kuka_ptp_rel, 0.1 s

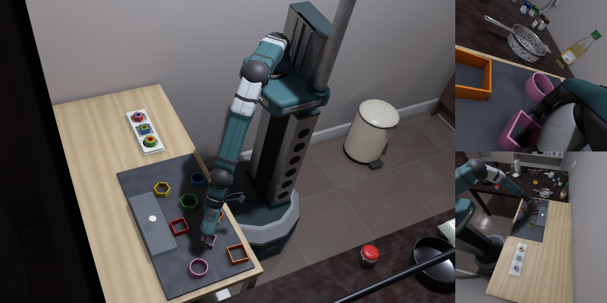R joints -45 67 76 0 -1, 534 492 834, 1 0 -100, 70 71 0, 25, tips 15 17 125, 15 72 126, 7 43 69. Torso joints 721. Base. Camera 1026 1269 2287, -37 -57 -73, -89 43 12

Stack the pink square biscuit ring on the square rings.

PTP_REL {A1 -0.13, A2 -1.44, A3 0.98, A4 0.23, A5 -2.44}
GRIP(10.1)
